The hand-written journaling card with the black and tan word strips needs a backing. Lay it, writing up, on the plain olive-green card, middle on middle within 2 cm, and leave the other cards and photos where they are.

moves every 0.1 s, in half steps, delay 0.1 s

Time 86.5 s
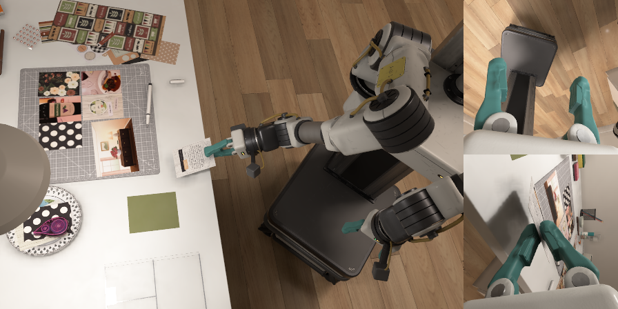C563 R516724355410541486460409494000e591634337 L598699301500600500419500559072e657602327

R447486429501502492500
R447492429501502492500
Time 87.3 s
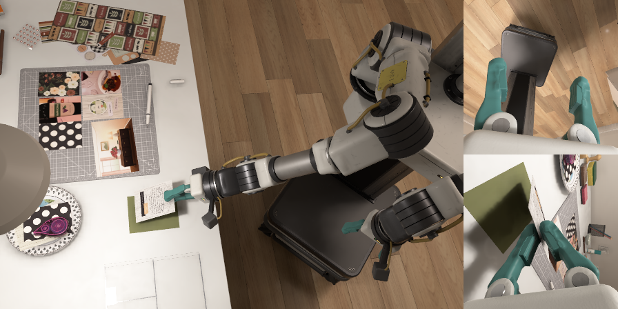C563 R496725329414549490451413494000e591638335 L598699301500600500419500559072e657602327

hold
R500498500500500500500
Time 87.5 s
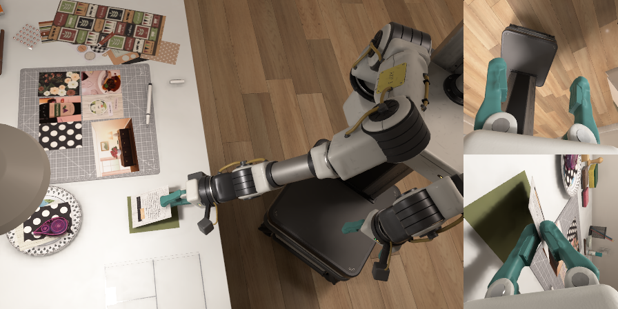C563 R495726327414550490451413494000e591640335 L598699301500600500419500559072e657602327

R502498502
hold
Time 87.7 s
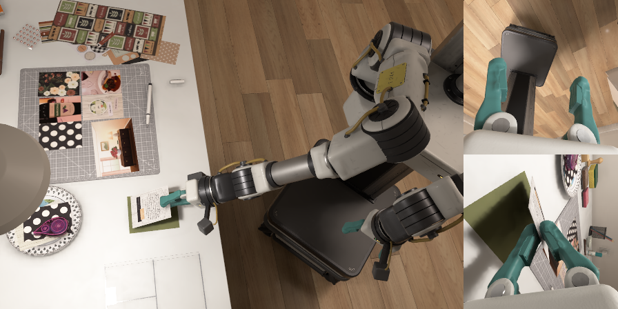C563 R494726327414550490451413494000e591640335 L598699301500600500419500559072e657602327

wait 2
R502496502
hold
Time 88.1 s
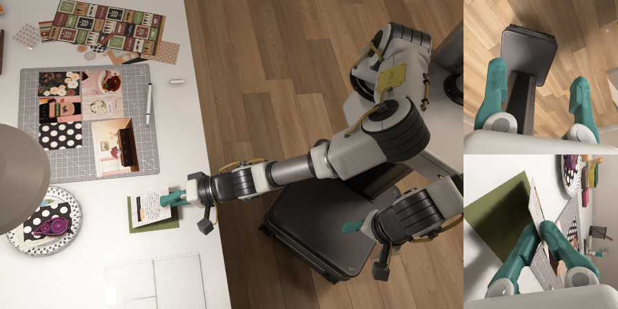C563 R495726327414550490451413494000e591640335 L598699301500600500419500559072e657602327

R500496502
hold
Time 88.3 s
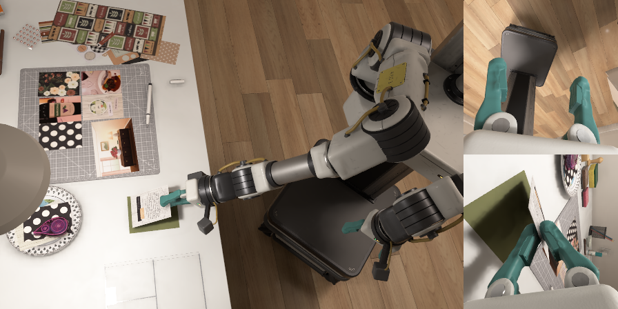C563 R495725327414550490451413494000e591640335 L598699301500600500419500559072e657602327

hold
hold
R504506502
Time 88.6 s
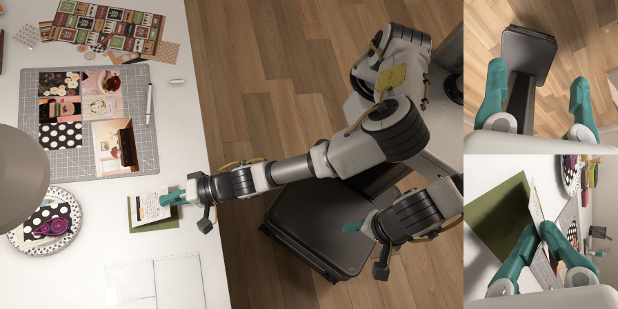C563 R494725327414550491451413494000e591640335 L598699301500600500419500559072e657602327

R504514502
R502516500
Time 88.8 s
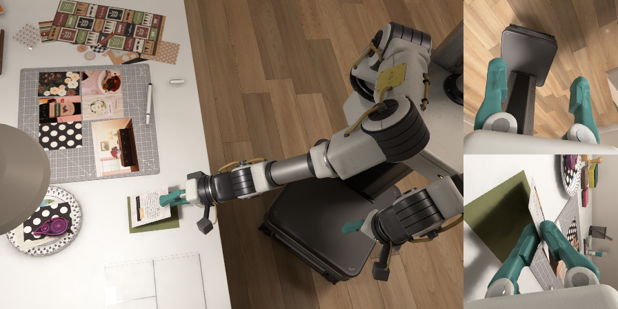C563 R494726327414550491450413494000e590640335 L598699301500600500419500559072e657602327

R502514500500500500540
R502508500500500500540
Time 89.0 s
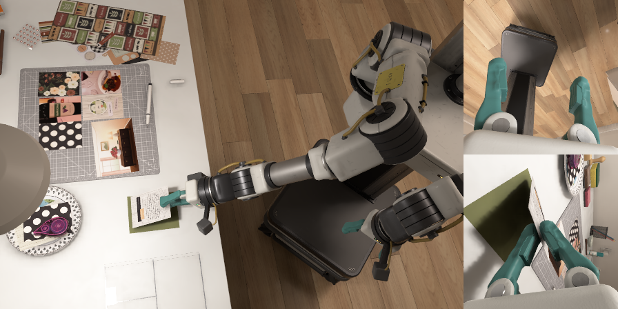C563 R494728327414550491451413494000e590643334 L598699301500600500419500559072e657602327

R502502500500500500540
R504498500500500500540
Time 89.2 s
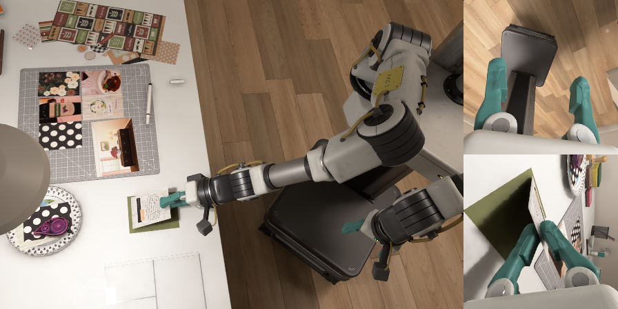C563 R494729327414550491450413494007e590643334 L598699301500600500419500559072e657602327

R504498500500500500540
R502496500
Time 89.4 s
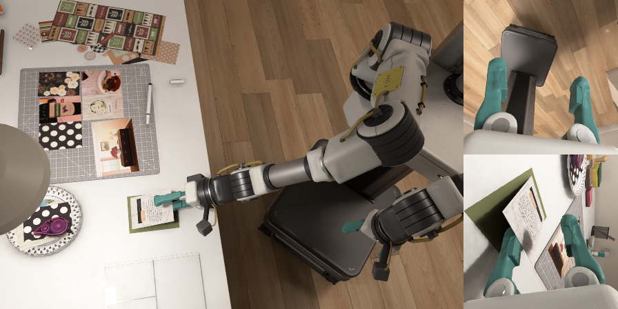C563 R495729327414550491450413494052e590643334 L598699301500600500419500559072e657602327

hold
hold
